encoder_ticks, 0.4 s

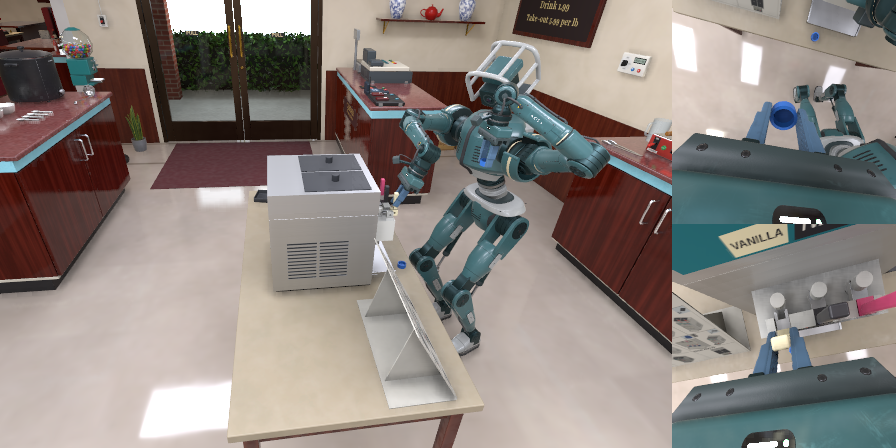R joints 103 -15 -100 59 80 -84 90, 541 123 297, 45 -12 -89, -26 -97 0, 17. L joints 137 63 -95 107 122 -115 36, 341 298 496, 5 -2 -100, -26 -97 1, 34. Torso joints 362. Base. Camera 1251 1161 944, -36 -78 -52, -92 40 3
3222,1881,908,2724,2959,1088,3067,17,3610,2768,972,3269,3440,735,2460,34,362,0,0,2048

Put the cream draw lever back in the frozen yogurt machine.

3220,1880,909,2715,2960,1088,3060,0,3610,2767,972,3269,3441,735,2460,0,362,0,0,2048
